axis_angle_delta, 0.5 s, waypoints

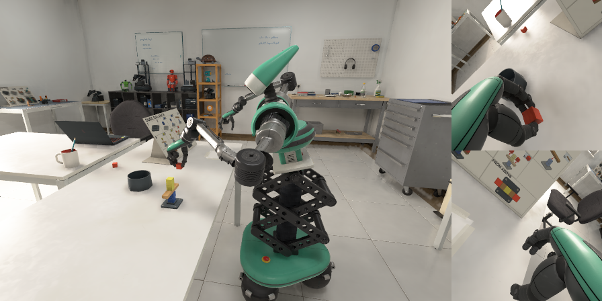R 400 -403 131, 0 -1 -100, 100 0 0, 60, tips 15 9 124, 24 84 125, 6 85 125, -10 40 66, -21 39 59. L 508 252 108, 0 -1 -100, -99 13 0, 20, tips 15 -28 124, 24 -63 125, 6 -62 126, -10 -43 56, -22 -42 51. Base. Camera 126 1159 497, 17 -93 -32, -98 -18 0

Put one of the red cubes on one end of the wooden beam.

right position: 0.0 0.0 0.0; rotation: -0.97 0.20 -0.11 0.1; gripper: 6.0; thumb: 0.0 0.0 0.0; index: 0.0 0.0 0.0; middle: 0.0 0.0 0.0; ring: 0.0 0.0 0.0; little: 0.0 0.0 -0.1
left position: -2.1 10.8 -1.1; rotation: -0.01 0.14 0.99 5.3; gripper: 0.5; thumb: 0.1 -1.1 -0.3; index: -0.1 0.6 -0.2; middle: -0.1 0.6 -0.2; ring: 0.0 0.0 0.0; little: 0.0 0.0 0.0
base: 0.0 0.0 0.0
